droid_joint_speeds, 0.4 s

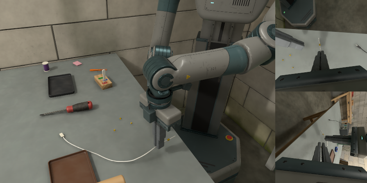R joints -4 8 -12 128 4 -66 109, 574 -165 62, 81 18 -56, 59 -14 80, 6. L joints 67 -14 -72 43 58 -92 16, 660 -137 47, -6 4 -100, 60 80 0, 3. Torso joints 772. Camera 1155 -46 583, -78 -26 -56, -32 95 1

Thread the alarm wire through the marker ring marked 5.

[0.04, 0.15, -0.43, 0.04, -0.41, 0.05, -0.45, 0.96, 0.00, 0.00, 0.00, 0.00, 0.00, 0.00, 0.00, 0.96, 0.000]
